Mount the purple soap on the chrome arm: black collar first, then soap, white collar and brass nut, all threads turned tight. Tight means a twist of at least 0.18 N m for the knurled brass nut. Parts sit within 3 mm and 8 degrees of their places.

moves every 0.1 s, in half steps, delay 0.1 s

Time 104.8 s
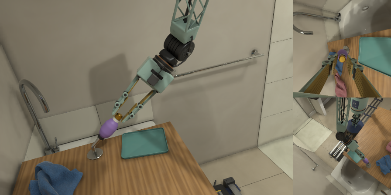C528 R458618439426564480565576503036e556465404

R500500500559448515500
R500500500559450515500
R500500500559450515500
R500500500559448517500
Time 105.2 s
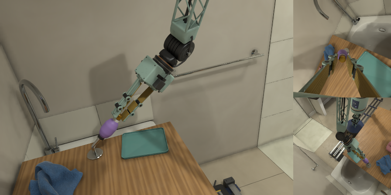C528 R458619439426564480543568560036e556464404

R500500500559448517500
R500500500561448515500
R500500500559450515500
R500500500551456515500
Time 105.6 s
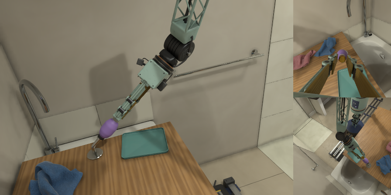C528 R458618439426564480504534594036e556464404

R502500502529474508500
hold
R500500500
R498502500498502500464
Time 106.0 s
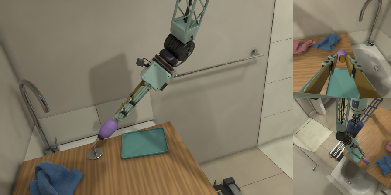C528 R458618440426564480492521597036e556464404

hold
R500500500500500500500
hold
hold
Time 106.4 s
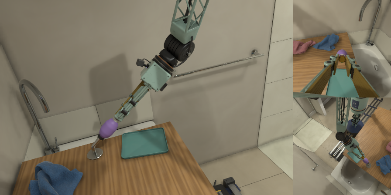C528 R458618440426564480492522597025e556465404

hold
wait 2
R500500500475522494500
R500500500449544485500
R500500500441550485500
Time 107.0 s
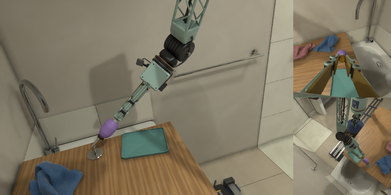C528 R458618440426564480510540591025e556465404

R500500500443550484500
R502500500443550484500
R500500500441552485500
R502500498441552485500
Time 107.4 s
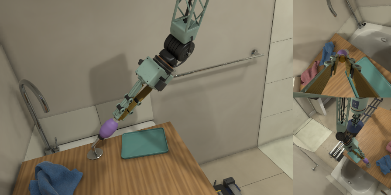C528 R458619440426564480546570554025e556465404

R500500498441552485500
R502500500441550485500
R500498500441550485500
R502498500441550485500
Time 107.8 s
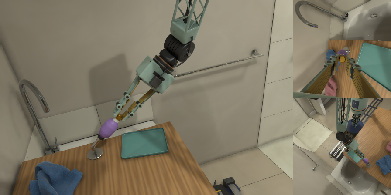C528 R458619440426564480566575496025e556464404

R500498498441550485500
R502498500441550485500
R502498500441550485500
R502498500441550485500
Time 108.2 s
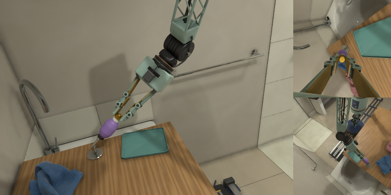C528 R458619440426565480562552440025e556464404

R500498498441550485500
R500498498441552485500
R502498500441552485500
R502498500441552485500
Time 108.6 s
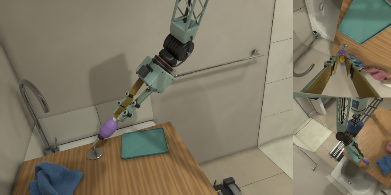C528 R458619440427565480534509406025e556464404

R502498500443550486500
R500498500443550486500
R500498500441552485500
R500498500441552485500
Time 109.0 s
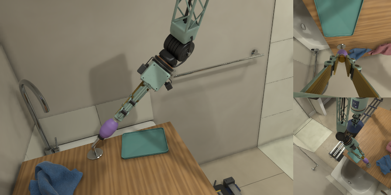C528 R458619439426564480494464407025e556465404

R502498500441552485500
R502498500443552484500
R500498500443552484500
R500498500441550485500
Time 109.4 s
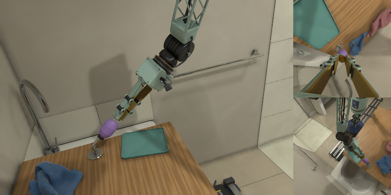C528 R458619439426564480456432441025e556464404

R502498500441550485500
R502498500441552485500
R502498500441552485500
R502498500441550485500
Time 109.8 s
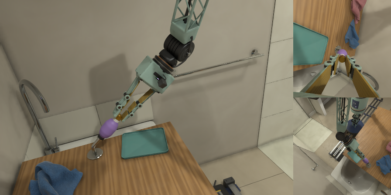C528 R458619439426564480435424498025e556464404

R502498500441550485500
R502498500441552485500
R502498500453542487500
R502498500477520493500
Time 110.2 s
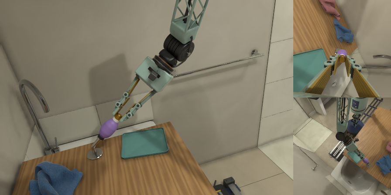C528 R458619439426565480436443551025e556464404

hold
hold
R502498500500500502510
hold
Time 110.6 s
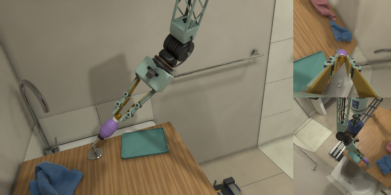C528 R458619439426564480437444554025e556464404

hold
hold
R500502500502498500500
R500502500510490502500
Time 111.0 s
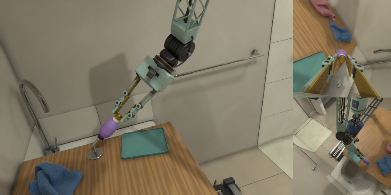C528 R458618439426564480437444553036e556464404

R498502500523480507500
R498500500538466510500
R500500500553454514500
R500500500559450515500
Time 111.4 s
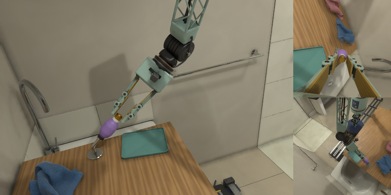C528 R458619439426564480433428519036e556465404

R500500500559448517500
R500500500559448517500
R500500500561448515500
R500500500559448515500
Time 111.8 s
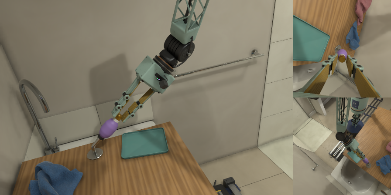C528 R458619439426564480447426459036e556465404

R500500500559448515500
R500502502559448517500
R500498498559448517500
R500500500559450515500
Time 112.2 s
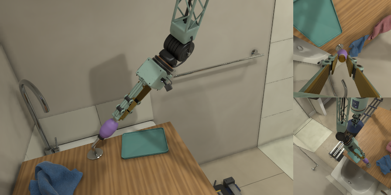C528 R458619439426564479482452414036e556465404

R500500500559450515500
R500500500559448517500
R500500500559448517500
R500500500561448515500
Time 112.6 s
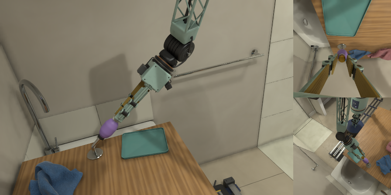C528 R458619440426564480523495403036e556465404

R500500500561448515500
R500500500559448515500
R500500500559448515500
R500500498559448517500
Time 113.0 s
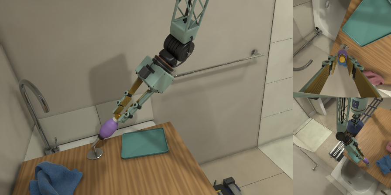C528 R458619439426565480556541428036e556464404

R500500500559448517500
R500500502559450515500
R500500500559450515500
R500500498559448515500
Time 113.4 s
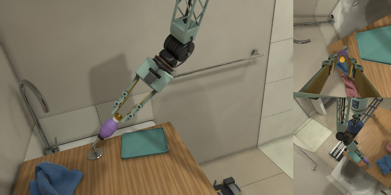C528 R458619439426564480567571480036e556464404

R500500500559448515500
R500500500559448515500
R502500500559448517500
R500500500559448517500
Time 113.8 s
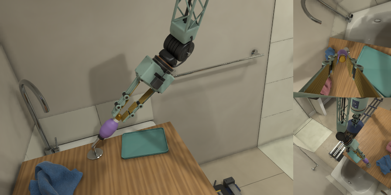C528 R458619439426564480553574540036e556465404

R500500500559448515500
R500500500559448515500
R500500500559450515500
R500500500559450517500
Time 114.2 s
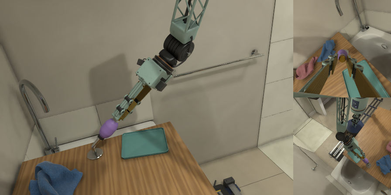C528 R458619439426564480520549585036e556465404

R500500500559448517500
R500500500542464510500
R500500500517486504500
hold
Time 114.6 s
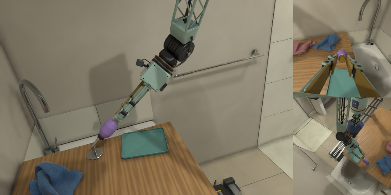C528 R458618439426564480492521597036e556464404

R500500502498502500464
hold
R500500500500500500500
hold
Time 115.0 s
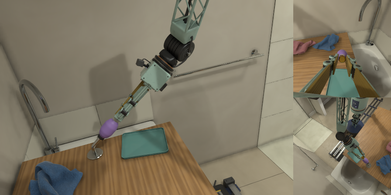C528 R458618440426564480492522597026e556465404

hold
hold
R500502498475522494500
R500502498449544485500
R500500500441550483500
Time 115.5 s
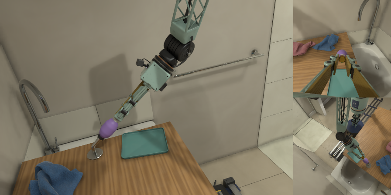C528 R458618440426564480505535594025e556465404

R500500500443550484500
R500500498443552484500
R500500498441552485500
R500500498441548483500
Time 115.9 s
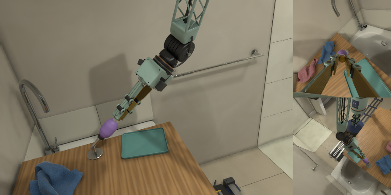C528 R458619440426564481543567560025e556464404

R500500498441548485500
R500500498443550486500
R500500498443550484500
R500500498441550485500
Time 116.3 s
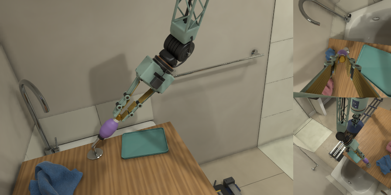C528 R458619440426564481565576505025e556464404

R500500498441550485500
R500500498441550485500
R500500498443548486500
R500500498443548486500
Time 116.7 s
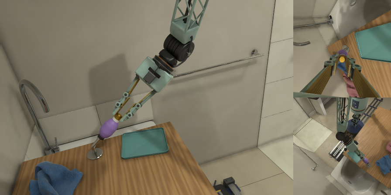C528 R458619440426565480564557448025e556464404

R500498498441550485500
R500498498441550485500
R500498498443550484500
R500498498443550486500
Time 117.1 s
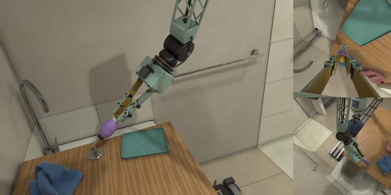C528 R458619440426565480540517410025e556464404

R500498498443550486500
R500498500441550485500
R500498500443550484500
R500498500443550484500
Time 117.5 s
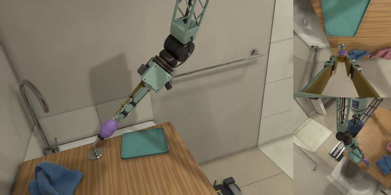C528 R458619439426565480501472404025e556464404

R500498500443550484500
R500498500441550485500
R500498500441552485500
R500500500441552485500
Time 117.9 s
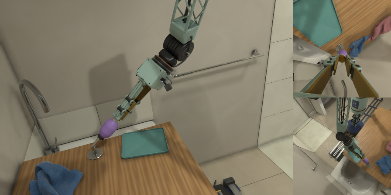C528 R458619440426565479463436432026e556465404

R500500498443552484500
R500500500441552485500
R500500500441550485500
R500500500443550484500
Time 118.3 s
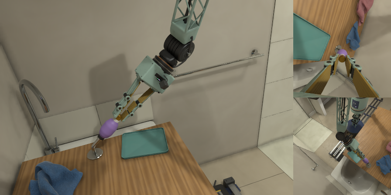C528 R458619439426564480438423485027e556465404

R500500500462534490500
R500500500485512496500
hold
hold
